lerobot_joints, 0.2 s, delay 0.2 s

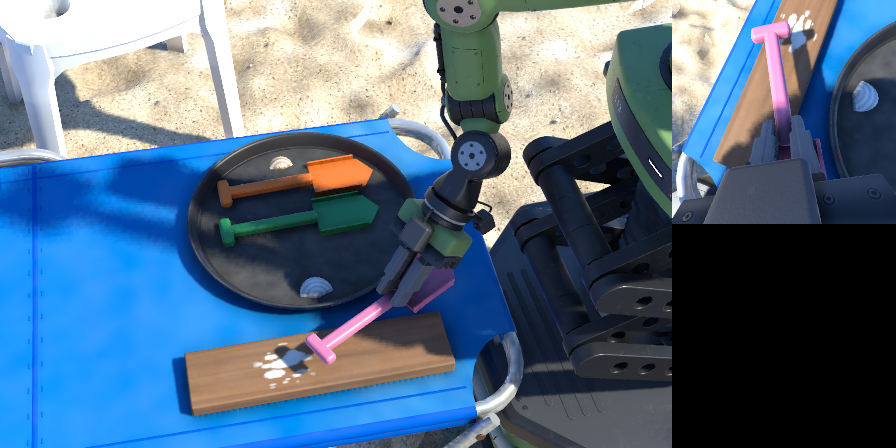R joints 30 103 -5 97 -46 -36 -78, 385 -42 379, 57 28 -77, 46 -89 1, 17. Torso joints 17. Camera 660 782 1544, -15 -63 -76, -97 23 0
{"j1.pos": 30.2, "j2.pos": 102.6, "j3.pos": -4.8, "j4.pos": 97.2, "j5.pos": -46.1, "j6.pos": -35.6, "j7.pos": -78.1, "grip.pos": 18, "t1.pos": 17.1}

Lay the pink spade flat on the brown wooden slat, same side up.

{"j1.pos": 27.7, "j2.pos": 106.0, "j3.pos": -4.0, "j4.pos": 98.0, "j5.pos": -48.3, "j6.pos": -37.5, "j7.pos": -83.5, "grip.pos": 0, "t1.pos": 17.1}
